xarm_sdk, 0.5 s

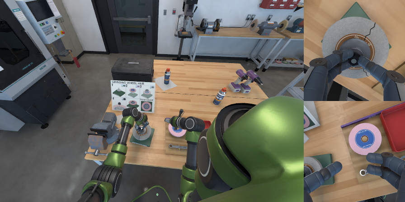R 390 -380 1148, 36 -28 -89, -73 -68 -8, 40, tips 0 -29 129, 12 28 131, -12 28 131. L 528 -187 1041, 0 6 -100, -4 -100 -6, 9, tips 0 15 143, 12 -10 146, -12 -12 146. Base. Camera 104 -40 1835, 59 -33 -74, -49 -87 0
right.set_servo_cartesian([390.2, -380.4, 1148.1, -174.9, -26.4, -49.3])
right.set_gripper_position(270)
right.move_thumb(0.0, -29.3, 129.5)
right.move_index(11.5, 27.8, 130.9)
right.move_middle(-11.5, 27.8, 130.9)
left.set_servo_cartesian([527.7, -186.8, 1040.6, -176.8, 0.4, -2.6])
left.set_gripper_position(59)
left.move_thumb(0.0, 14.7, 142.6)
left.move_index(11.5, -10.4, 145.5)
left.move_middle(-11.5, -11.9, 145.5)
base.move(0.0, 0.0, 0.0)

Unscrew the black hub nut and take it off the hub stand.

right.set_servo_cartesian([389.6, -380.3, 1148.3, -174.9, -26.5, -49.3])
right.set_gripper_position(272)
right.move_thumb(0.0, -29.6, 129.6)
right.move_index(11.5, 27.4, 130.3)
right.move_middle(-11.5, 27.4, 130.4)
left.set_servo_cartesian([527.9, -187.6, 1042.2, -177.7, 0.0, 29.9])
left.set_gripper_position(67)
left.move_thumb(0.0, 16.8, 142.7)
left.move_index(11.5, -11.2, 145.5)
left.move_middle(-11.5, -12.6, 145.5)
base.move(0.0, 0.1, 0.0)
